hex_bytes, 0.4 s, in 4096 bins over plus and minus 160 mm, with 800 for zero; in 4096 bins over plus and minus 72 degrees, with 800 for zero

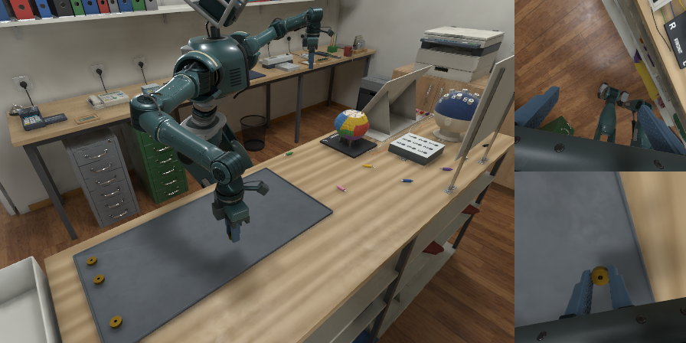R -75 571 555, -1 100 -1, 50 0 -87, 22. L 254 358 1478, 0 100 0, -12 0 -99, 110. Base. Camera 642, -1 56 83, 100 2 0

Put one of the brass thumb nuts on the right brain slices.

D325D16BE7F47FF52BFFF800800800800800800000800800800
